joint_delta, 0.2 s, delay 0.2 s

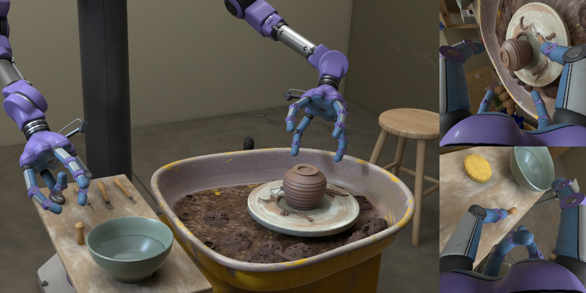R joints -8 14 89 36 -39 83, 602 -328 87, 73 11 -67, 16 -99 0, 41, tips 0 -30 179, 109 0 179, 0 30 179, 26 0 113. L joints 5 29 65 -111 66 120, 609 373 108, 54 -60 -59, -80 -16 -57, 152, tips 0 86 179, 86 0 179, 0 -85 179, -85 0 179. Camera 1994 -750 838, -79 47 -39, 50 87 2

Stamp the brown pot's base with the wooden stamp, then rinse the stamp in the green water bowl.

R524489461504513475499t500500500i500500500m500500500r500500500 L542461438475496472485t500493500i493500500m500509500r509500500
